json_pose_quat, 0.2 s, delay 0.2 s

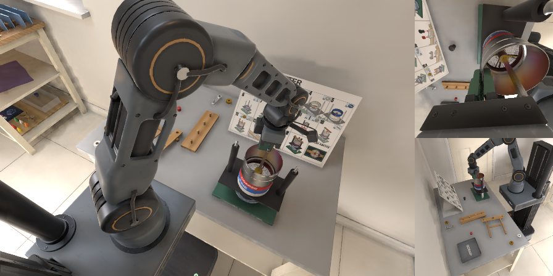R 397 -223 233, -1 0 -100, -97 -23 1, 5. Base. Camera -36 -217 741, 57 25 -78, 45 -89 5
{"arm": {"position": [0.397, -0.223, 0.233], "rotation": [0.004, 0.785, -0.620, -0.002], "gripper": 0.005}, "base": [0.000, 0.000, 0.000]}

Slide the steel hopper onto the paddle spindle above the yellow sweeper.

{"arm": {"position": [0.396, -0.224, 0.233], "gripper": 0.046}}
